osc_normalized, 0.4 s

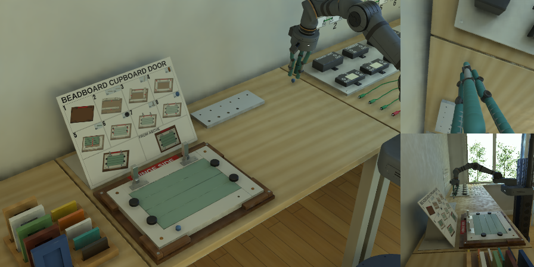R 744 -97 829, 18 0 -98, -49 -87 -9, 22. Base. Camera -554 1390 1906, 64 -50 -58, -61 -79 0

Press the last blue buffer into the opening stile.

[0.012, -0.017, -0.077, 0.000, 0.000, 0.000, 0.66, 0.000, 0.000, 0.000]
